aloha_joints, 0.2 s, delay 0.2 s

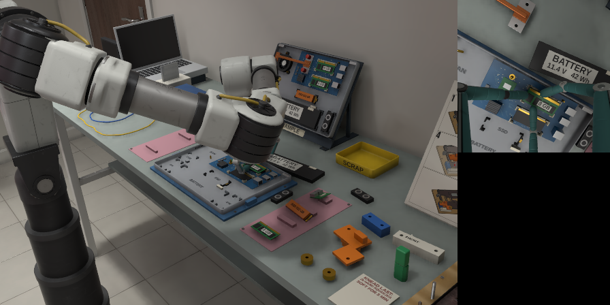R joints 61 30 -73 91 -120 87 -39, 526 -46 0, 10 2 -99, 10 -99 -1, 27, tips 0 -18 166, 19 9 167, -18 9 167. Torso joints 428. Base. Camera -90 -1066 680, 42 78 -46, 86 -51 -8
[1.063, 0.525, -1.280, 1.586, -2.088, 1.517, -0.680, 0.15, 0.000, -0.018, 0.166, 0.019, 0.009, 0.167, -0.018, 0.009, 0.167, 0.428, 0.000, 0.000, 0.000]

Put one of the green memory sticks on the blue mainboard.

[1.061, 0.527, -1.280, 1.588, -2.089, 1.514, -0.681, 0.17, 0.000, -0.021, 0.166, 0.020, 0.010, 0.167, -0.020, 0.010, 0.168, 0.428, 0.000, 0.000, 0.000]
